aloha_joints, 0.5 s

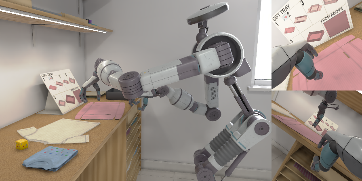R joints 17 19 -7 138 6 -56 13, 588 -177 -5, 47 7 -88, 87 14 48, 23, tips 25 28 134, 25 89 135, 8 55 93. L joints 100 16 -68 80 42 -89 62, 869 -49 79, -15 -1 -99, -98 -11 15, 70, tips 21 -13 153, 30 -104 155, 6 -103 154. Torso joints 392. Base. Camera 310 1510 428, 16 -97 -17, -99 -16 0
[1.747, 0.279, -1.185, 1.391, 0.735, -1.549, 1.077, 0.59, 0.021, -0.013, 0.153, 0.030, -0.104, 0.155, 0.006, -0.103, 0.154, 0.299, 0.332, -0.117, 2.404, 0.097, -0.975, 0.228, 0.20, 0.025, 0.028, 0.134, 0.025, 0.089, 0.135, 0.008, 0.055, 0.093, 0.392, 0.000, 0.000, 0.000]

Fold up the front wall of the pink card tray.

[1.764, 0.148, -1.204, 1.107, 0.708, -1.418, 1.018, 0.59, 0.021, -0.013, 0.153, 0.030, -0.104, 0.155, 0.006, -0.104, 0.154, 0.298, 0.333, -0.117, 2.405, 0.099, -0.973, 0.228, 0.19, 0.025, 0.028, 0.134, 0.025, 0.089, 0.135, 0.008, 0.055, 0.093, 0.392, 0.000, 0.000, 0.000]
